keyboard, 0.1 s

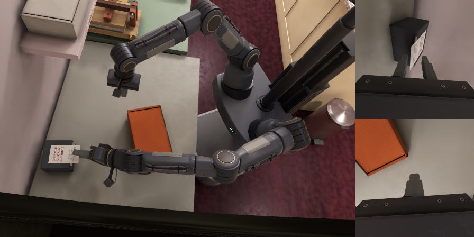R -77 876 491, -4 100 -1, -100 -4 9, 0. L -223 947 261, -92 34 17, -35 -94 -2, 30. Base. Camera 1027, 14 90 41, 99 -15 0

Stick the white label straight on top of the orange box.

L> x30
